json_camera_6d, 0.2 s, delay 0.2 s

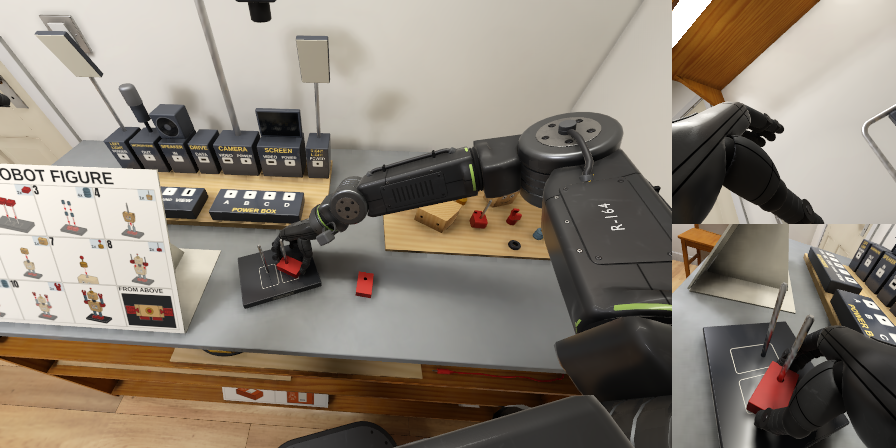R -94 84 572, -17 88 45, -90 -33 29, 44, tips 14 12 105, 20 69 105, 6 68 105, -9 36 47, -18 35 43. L -374 -180 273, 7 -40 91, 13 91 39, 81, tips 13 10 103, 18 -89 104, 3 -90 105, -11 -90 102, -24 -88 86. Base. Head -12 48. Camera 1345, 0 -67 -74
{"right": {"position": [-0.094, 0.084, 0.572], "rotation": [-0.401, 0.356, -0.844, -0.900, -0.327, 0.289], "gripper": 0.044, "thumb": [0.014, 0.012, 0.105], "index": [0.020, 0.069, 0.105], "middle": [0.006, 0.068, 0.105], "ring": [-0.009, 0.036, 0.047], "little": [-0.018, 0.035, 0.043]}, "left": {"position": [-0.374, -0.180, 0.273], "rotation": [0.989, -0.089, -0.116, 0.128, 0.910, 0.394], "gripper": 0.081, "thumb": [0.013, 0.010, 0.103], "index": [0.018, -0.089, 0.104], "middle": [0.003, -0.090, 0.105], "ring": [-0.011, -0.090, 0.102], "little": [-0.024, -0.088, 0.086]}, "base": [0.000, 0.000, 0.000], "head": [-0.217, 0.837]}

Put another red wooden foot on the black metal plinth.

{"right": {"position": [-0.096, 0.088, 0.571], "rotation": [-0.627, 0.238, -0.742, -0.733, -0.503, 0.458], "gripper": 0.029, "thumb": [0.015, 0.032, 0.101], "index": [0.019, 0.057, 0.104], "middle": [0.005, 0.057, 0.103], "ring": [-0.009, 0.036, 0.046], "little": [-0.018, 0.035, 0.043]}, "left": {"position": [-0.376, -0.180, 0.274], "rotation": [0.989, -0.089, -0.116, 0.128, 0.910, 0.394], "gripper": 0.081, "thumb": [0.013, 0.010, 0.103], "index": [0.018, -0.089, 0.104], "middle": [0.003, -0.090, 0.105], "ring": [-0.011, -0.090, 0.102], "little": [-0.024, -0.088, 0.086]}, "base": [0.000, 0.000, 0.000], "head": [-0.217, 0.837]}
